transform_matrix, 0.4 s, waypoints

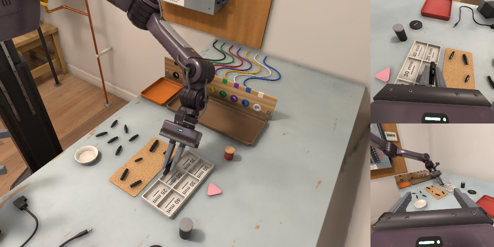R 396 -146 965, 39 92 -8, 92 -39 1, 110. L 614 179 827, 22 -68 -70, -95 -32 1, 13. Camera 985 -156 1455, -50 53 -68, 71 71 3
right matrix: 0.020 0.921 0.389 0.396 0.075 -0.389 0.918 -0.146 0.997 0.011 -0.077 0.965; gripper: 0.110
left matrix: 0.226 -0.948 0.224 0.614 -0.658 -0.318 -0.683 0.179 0.719 0.007 -0.695 0.827; gripper: 0.013

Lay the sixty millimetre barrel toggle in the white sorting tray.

right matrix: 0.018 0.921 0.389 0.396 0.075 -0.389 0.918 -0.146 0.997 0.013 -0.076 0.965
left matrix: 0.225 -0.948 0.227 0.628 -0.659 -0.320 -0.681 0.184 0.717 0.004 -0.697 0.822; gripper: 0.000
